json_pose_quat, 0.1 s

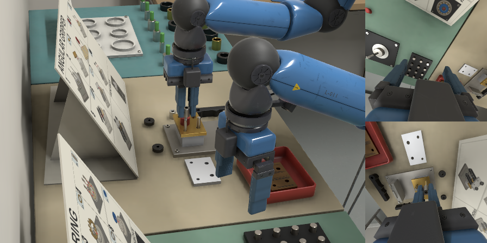R 541 -137 103, 0 0 -100, 100 0 0, 15. L 534 217 163, 0 0 -100, 24 -97 0, 94. Base. Camera 819 961 770, -20 -83 -52, -98 22 4
{"right": {"position": [0.541, -0.137, 0.103], "rotation": [0.000, 0.706, 0.708, 0.000], "gripper": 0.015}, "left": {"position": [0.534, 0.217, 0.163], "rotation": [0.001, 0.993, 0.121, -0.001], "gripper": 0.094}, "base": [0.000, 0.000, 0.000]}

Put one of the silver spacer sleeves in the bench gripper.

{"right": {"position": [0.541, -0.137, 0.096], "gripper": 0.000}, "left": {"position": [0.534, 0.217, 0.162]}}
